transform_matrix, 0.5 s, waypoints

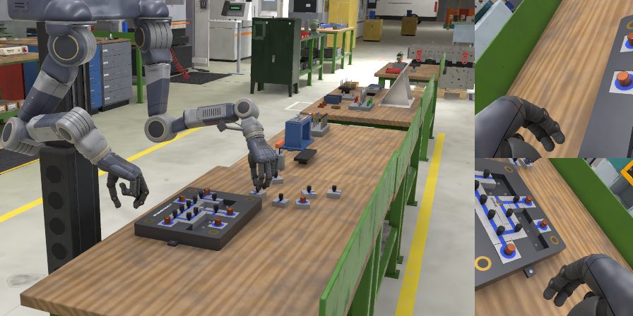R 281 -289 133, 0 1 -100, 86 51 1, 29, tips 15 25 124, 24 69 126, 6 69 125, -10 40 66, -21 39 59. L 495 113 92, 1 -1 -100, -75 66 -2, 22, tips 15 -29 125, 24 -66 125, 6 -65 126, -10 -41 65, -22 -39 59. Base. Camera 1036 -1453 640, -35 90 -27, 93 37 2
right matrix: -0.505 0.863 0.003 0.281 0.863 0.505 0.005 -0.289 0.003 0.005 -1.000 0.133; gripper: 0.029; thumb: 0.015 0.025 0.124; index: 0.024 0.069 0.126; middle: 0.006 0.069 0.125; ring: -0.010 0.040 0.066; little: -0.021 0.039 0.059
left matrix: -0.659 -0.752 0.011 0.495 -0.752 0.658 -0.014 0.113 0.003 -0.017 -1.000 0.092; gripper: 0.022; thumb: 0.015 -0.029 0.125; index: 0.024 -0.066 0.125; middle: 0.006 -0.065 0.126; ring: -0.010 -0.041 0.065; little: -0.022 -0.039 0.059
base: 0.000 0.000 0.000

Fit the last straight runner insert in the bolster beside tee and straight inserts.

right matrix: -0.505 0.863 0.003 0.281 0.863 0.505 0.005 -0.289 0.003 0.006 -1.000 0.133; gripper: 0.030; thumb: 0.015 0.024 0.124
left matrix: -0.581 -0.814 0.000 0.540 -0.814 0.581 0.000 0.195 0.000 0.000 -1.000 0.075; ring: -0.010 -0.040 0.066; little: -0.021 -0.039 0.059
